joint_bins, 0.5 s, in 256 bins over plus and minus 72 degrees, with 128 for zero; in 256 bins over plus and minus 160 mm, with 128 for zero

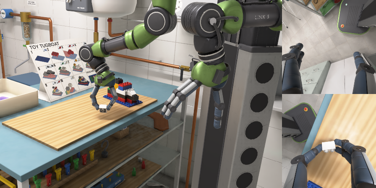R joints 40 -5 74 0 -112 -25, 279 -341 66, 10 25 -96, 93 -36 1, 27, tips 0 -23 145, 12 21 147, -12 22 147. L joints 1 -50 136 0 -109 -1, 149 221 247, 28 0 -96, -96 0 -28, 126, tips 0 75 145, 12 -74 147, -12 -74 147. Torso joints 832. Base. Camera 469 819 529, -28 -90 -32, -96 28 5

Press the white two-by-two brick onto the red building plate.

87 115 140 92 144 135 24 128 128 128 128 128 128 128 128 128 128 128 128 128 128 128 255 128 128 128 128 128 128 128 128 128 128 128 128 128
